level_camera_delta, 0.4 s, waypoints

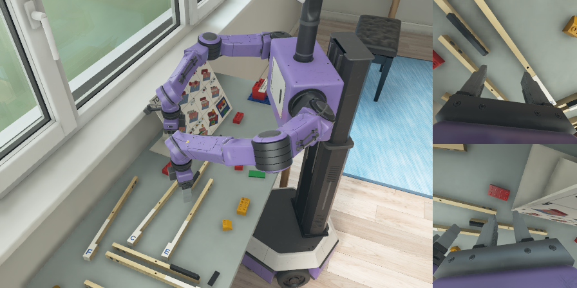R -164 893 1031, 1 100 0, 3 0 100, 32. L -119 952 838, 0 100 0, 31 0 -95, 70. Base. Camera 1763, -1 66 75, 100 1 0

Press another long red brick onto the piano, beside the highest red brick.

R480538490499439501500 L500500500 B500500500
